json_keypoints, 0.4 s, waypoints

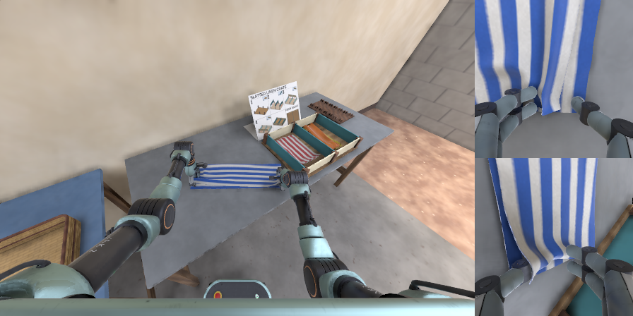R 622 -231 31, 59 1 -81, 81 0 59, 33, tips 0 -26 145, 12 23 146, -12 24 147. L 617 227 24, 0 -1 -100, -100 0 0, 43, tips 0 30 145, 12 -29 146, -12 -29 147. Base. Head 0 48. Camera 131 0 742, 67 0 -74, 0 -100 0
{"right": {"points": [551.7, -231.7, 128.2, 600.6, -230.6, 15.6, 643.3, -230.9, 46.4], "thumb": [0.0, -25.9, 145.4], "index": [11.5, 23.3, 146.4], "middle": [-11.5, 24.2, 146.6]}, "left": {"points": [617.1, 228.1, 144.4, 585.8, 227.2, 24.3, 648.6, 227.3, 24.4], "thumb": [0.0, 30.5, 145.1], "index": [11.5, -29.5, 146.3], "middle": [-11.5, -29.4, 146.5]}, "base": [0.0, 0.0, 0.000], "head": [-0.001, 0.838]}

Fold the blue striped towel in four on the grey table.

{"right": {"points": [540.4, -232.0, 131.9, 591.2, -230.6, 20.2, 632.4, -230.6, 50.8], "thumb": [0.0, -25.7, 146.1], "index": [11.5, 22.9, 146.2], "middle": [-11.5, 23.9, 146.8]}, "left": {"points": [612.8, 228.2, 148.3, 582.8, 227.5, 27.9, 645.5, 227.0, 28.6], "thumb": [0.0, 31.1, 145.1], "index": [11.5, -29.9, 146.3], "middle": [-11.5, -30.4, 146.6]}, "base": [0.2, -0.4, 0.000]}
